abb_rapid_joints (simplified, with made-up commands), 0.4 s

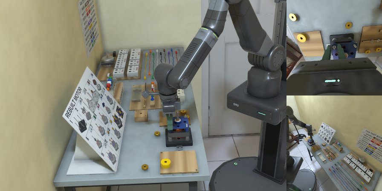R joints 8 45 85 0 50 39, 561 -135 94, 0 0 -100, -73 -69 0, 21. Torso joints 492. Base. Camera 1355 616 826, -58 -66 -47, -71 70 -9
MoveAbsJ [7.9,45.5,84.9,0.1,49.6,38.5], v10, fine, tool0;
g_MoveTo 20.8;
Set_torso [492.3];
Set_base [0.0,0.0,0.0];

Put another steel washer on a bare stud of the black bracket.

MoveAbsJ [7.9,44.4,84.7,0.1,50.8,38.5], v20, fine, tool0;
g_MoveTo 25.6;
Set_base [-0.2,-0.1,0.0];
